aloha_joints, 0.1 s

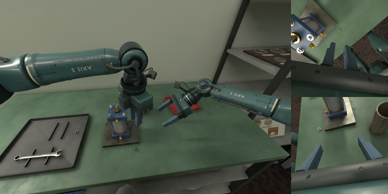R joints 71 52 -82 89 -55 58 -70, 493 -139 94, -1 77 -64, 100 0 -1, 85. L joints 98 13 -88 96 -82 93 26, 404 -17 187, 0 1 -100, -85 -52 -1, 21. Torso joints 409. Base. Camera 115 -11 500, 79 -10 -61, -13 -99 0
[1.715, 0.219, -1.540, 1.684, -1.428, 1.628, 0.445, 0.19, 1.237, 0.909, -1.429, 1.552, -0.952, 1.013, -1.224, 0.78, 0.409, 0.000, 0.000, 0.000]

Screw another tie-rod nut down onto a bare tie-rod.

[1.673, 0.209, -1.540, 1.704, -1.466, 1.620, 0.015, 0.19, 1.237, 0.908, -1.429, 1.553, -0.953, 1.013, -1.224, 0.78, 0.409, 0.000, 0.000, 0.000]
